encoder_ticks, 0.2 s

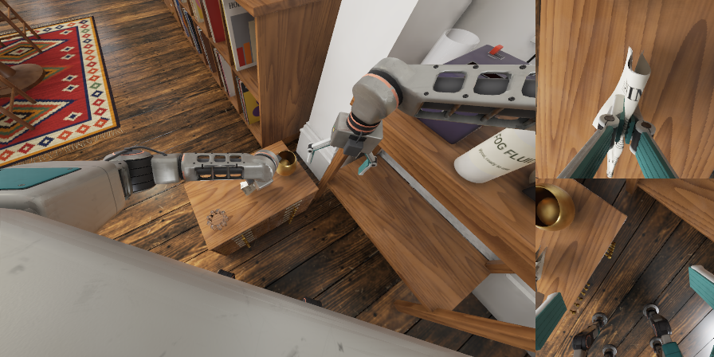R joints 129 24 -107 100 -115 88 -130, 622 -105 647, 0 0 -100, 0 -100 0, 144. L joints 78 22 -81 89 65 -105 58, 613 164 406, 21 22 -95, -66 -69 -30, 2. Torso joints 81. Camera 286 17 1122, 45 12 -89, 27 -96 0
3511,2320,827,3185,744,3049,564,144,2936,2303,1126,3058,2785,851,2707,2,81

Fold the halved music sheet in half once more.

3510,2320,827,3185,744,3049,564,144,2925,2281,1081,3066,2702,756,2812,0,81
